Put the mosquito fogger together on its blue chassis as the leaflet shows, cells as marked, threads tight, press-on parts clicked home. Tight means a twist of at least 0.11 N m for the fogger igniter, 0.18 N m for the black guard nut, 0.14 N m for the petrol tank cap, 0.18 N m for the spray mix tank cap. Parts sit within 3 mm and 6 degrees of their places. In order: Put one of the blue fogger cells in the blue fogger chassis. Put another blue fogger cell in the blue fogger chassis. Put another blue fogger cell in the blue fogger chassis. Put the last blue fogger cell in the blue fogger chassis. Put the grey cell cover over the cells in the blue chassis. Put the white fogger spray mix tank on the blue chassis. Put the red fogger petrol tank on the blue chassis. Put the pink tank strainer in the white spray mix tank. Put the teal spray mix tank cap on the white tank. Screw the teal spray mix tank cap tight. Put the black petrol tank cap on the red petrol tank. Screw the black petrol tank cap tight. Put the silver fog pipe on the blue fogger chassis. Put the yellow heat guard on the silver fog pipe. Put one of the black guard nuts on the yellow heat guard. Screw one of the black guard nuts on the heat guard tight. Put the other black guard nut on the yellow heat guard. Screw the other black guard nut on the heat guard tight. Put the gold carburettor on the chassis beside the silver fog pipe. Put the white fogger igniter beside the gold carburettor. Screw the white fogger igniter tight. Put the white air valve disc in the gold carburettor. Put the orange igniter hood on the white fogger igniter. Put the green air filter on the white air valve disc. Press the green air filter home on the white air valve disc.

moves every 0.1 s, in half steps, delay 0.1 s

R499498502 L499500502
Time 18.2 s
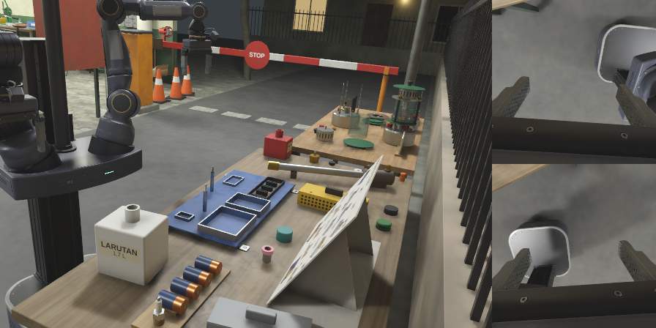C520 R375587465500600500433500426110e315511512 L454561654500600500433500425110e378506640

R499494502 L499494502
R499482502e500484500 L497482501e500484500
R500468500e500466500 L497468501e500466500
R498454499e500456500 L499456502e500456500
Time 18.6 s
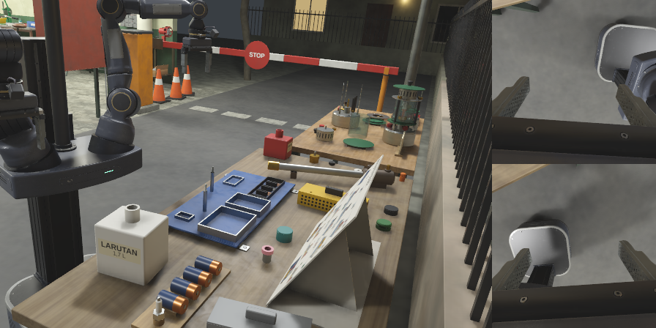C520 R375585465500600500433500426110e315510512 L454559654500600500433500425110e378505640

R497446501e499456502 L499446502e502456501
R499448502e499456502 L500448500e500456500
R499454502e500456500 L500454500e500456500
R499458502e500458500 L497460501e500458500
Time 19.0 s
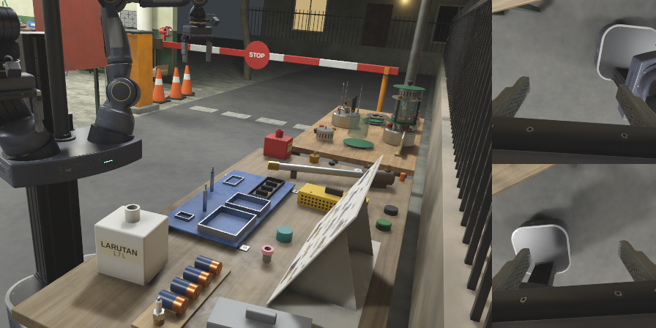C520 R375574465500600500433500426110e315501512 L455548654500600500433500425110e378496640

R499456502e500458500 L497458501e500458500
R497460501e500458500 L499458502e500458500
R497460501e500458500 L499460502e500458500
R499466502e501458498 L499466502e500458500
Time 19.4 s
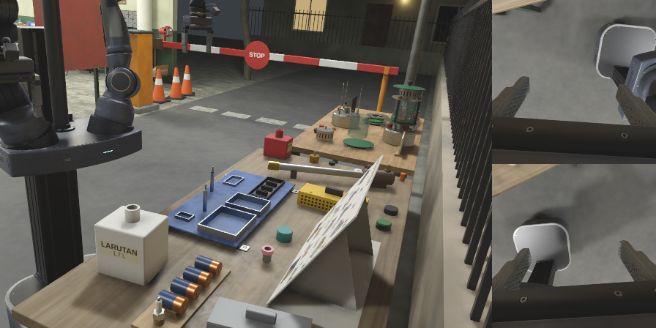C520 R375566465500600500433500426110e315492512 L454540654500600500433500425110e378487640

R499480502e501470498 L497482501e498470499
hold
hold
L499498502
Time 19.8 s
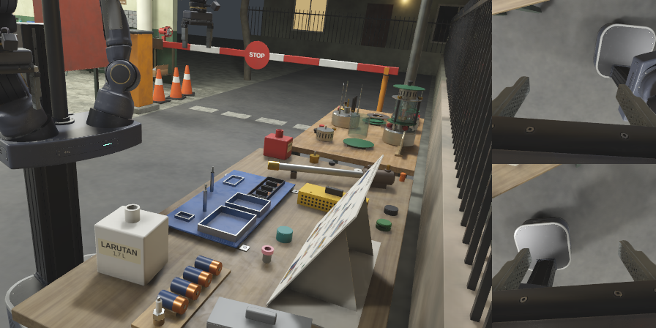C520 R375561465500600500433500426110e315486512 L454535654500600500433500425110e378481640

hold
hold
B503502502
B512506509
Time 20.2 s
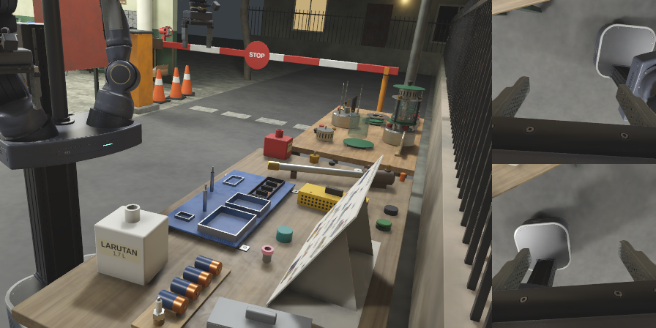C520 R375561465500600500433500426110e315486512 L454535654500600500433500425110e378481640

B523511517
B535517526
B544523533
B551527538
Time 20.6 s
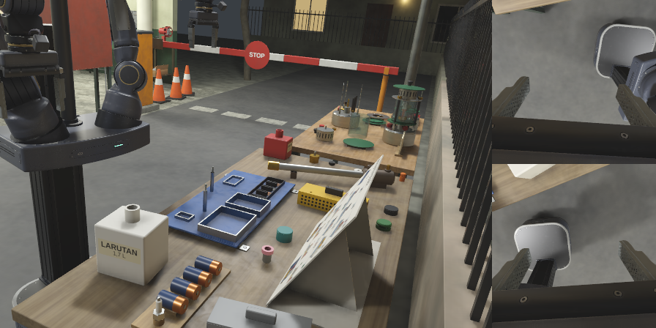C520 R389561464500600500437500423110e328486508 L460535657500600500437500422110e385481639

B555529541
B558531543
B556530541
R496498503 B554529541
